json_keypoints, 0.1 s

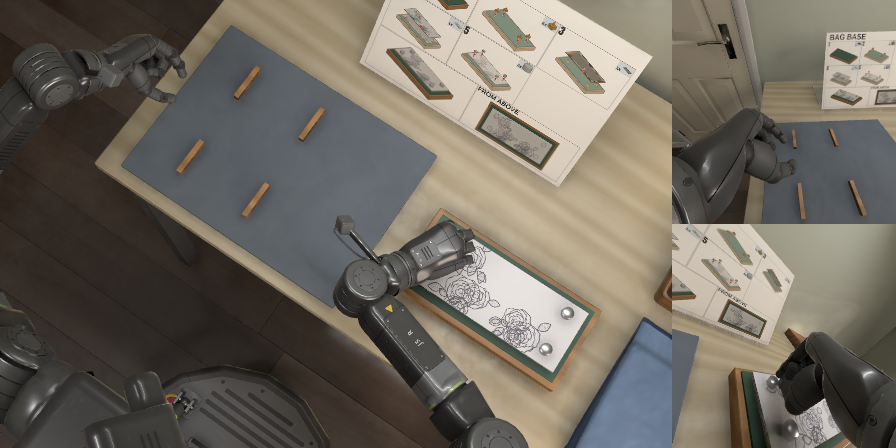R 583 -137 76, 48 -23 -85, 76 -38 53, 0, tips 21 44 80, 17 48 125, 6 43 75, -10 40 66, -22 39 59. L 506 358 192, 15 -55 -82, -96 -27 0, 17, tips 15 -25 125, 15 -69 125, 6 -43 74, -10 -40 66, -21 -39 59. Base. Camera 165 -166 1498, 22 14 -97, 57 -82 1
{"right": {"points": [525.8, -109.5, 177.7, 575.5, -133.6, 70.8, 590.7, -141.3, 81.4], "thumb": [21.0, 44.0, 80.5], "index": [17.2, 47.9, 124.6], "middle": [6.2, 43.3, 74.7], "ring": [-10.1, 40.0, 66.0], "little": [-22.5, 38.7, 59.5]}, "left": {"points": [488.1, 424.8, 290.2, 488.6, 353.5, 191.9, 524.0, 363.4, 191.7], "thumb": [15.3, -24.5, 124.7], "index": [15.0, -69.3, 125.3], "middle": [6.2, -43.3, 74.0], "ring": [-9.7, -40.3, 65.7], "little": [-21.0, -39.1, 59.2]}, "base": [0.0, 0.0, 0.000]}

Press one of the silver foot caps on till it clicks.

{"right": {"points": [526.2, -110.1, 163.7, 576.1, -134.1, 56.8, 591.3, -141.7, 67.4], "thumb": [21.6, 44.6, 80.8], "index": [16.7, 47.6, 124.4], "middle": [6.1, 42.8, 75.2], "ring": [-10.2, 40.0, 65.9], "little": [-22.4, 37.9, 59.7]}, "left": {"points": [488.1, 424.9, 290.2, 488.5, 353.5, 192.0, 523.9, 363.5, 191.9], "thumb": [15.2, -24.6, 124.7], "index": [14.8, -68.9, 125.2], "middle": [5.9, -43.5, 73.4], "ring": [-9.8, -39.6, 65.5], "little": [-20.6, -39.1, 59.1]}, "base": [0.0, 0.1, 0.000]}
